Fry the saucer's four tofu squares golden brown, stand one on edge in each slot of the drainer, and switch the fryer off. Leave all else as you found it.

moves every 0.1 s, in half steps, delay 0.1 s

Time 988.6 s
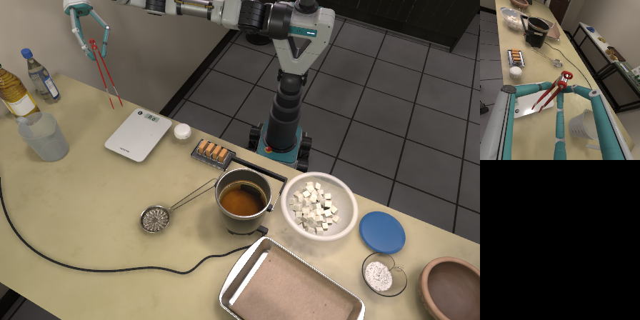C555 R388685470535556425409500458010t500475698i504502699m496503700e418697573

B481437547
B481439546
B482440545
B482442544
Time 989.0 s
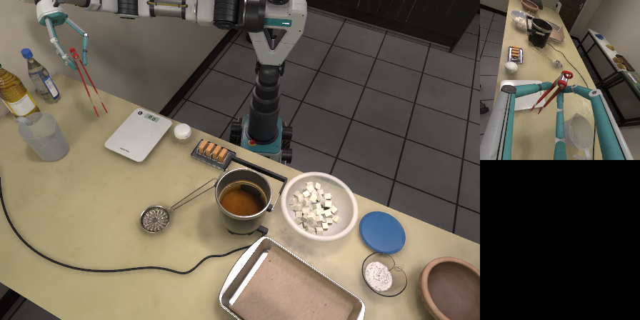C555 R377685459545556431416500445010t500475698i504502699m496503700e392697565

B483444542
B483447540
B484449538
B485453536
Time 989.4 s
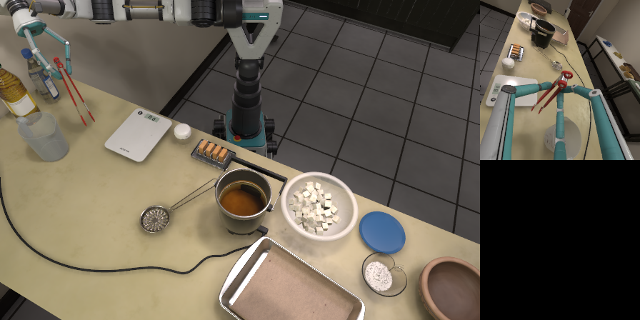C555 R370685448553556437424500435010t500475698i504502699m496503700e371697555

B487456533
B488460530
B488464527
B489469523
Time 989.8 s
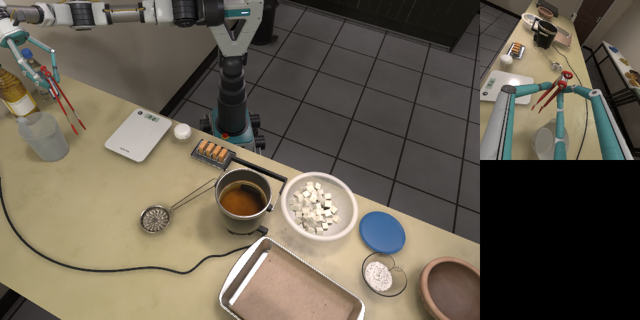C555 R364686438559556442430500428010t500475698i504502699m496503700e356697545

B491474520
B493478517
B494483513
B496488509
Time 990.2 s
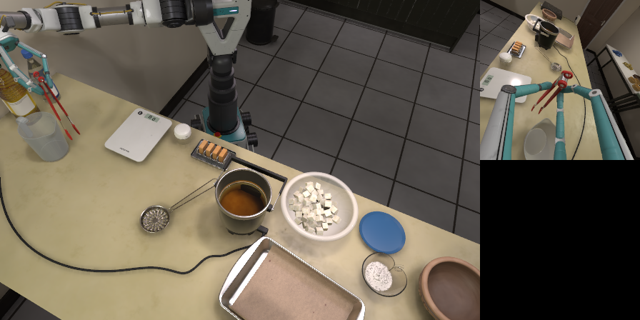C555 R362685433562556445434500425010t500475698i504502699m496503700e348697540

B498493506
hold
hold
hold
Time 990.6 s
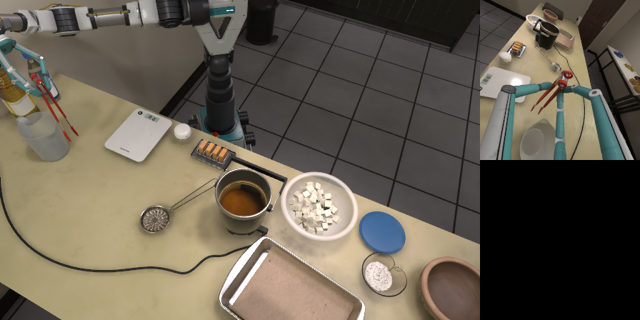C555 R362685432563556446435499424010t500475698i504502699m496503700e347697538

hold
hold
hold
R500504503
